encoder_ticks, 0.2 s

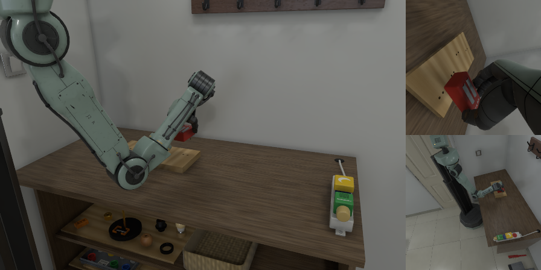R joints -23 19 114 52 -110 -99, 469 341 941, 37 43 -83, -76 65 0, 39, tips 20 27 149, 30 86 150, 8 86 150, -14 52 67. Torso joints 596. Base. Camera 251 -770 1347, 23 91 -36, 97 -25 -3
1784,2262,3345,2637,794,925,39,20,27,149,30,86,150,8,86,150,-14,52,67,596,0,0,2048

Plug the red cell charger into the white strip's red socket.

1786,2263,3346,2639,792,925,25,24,70,132,29,64,144,7,62,141,-14,52,68,596,0,0,2008
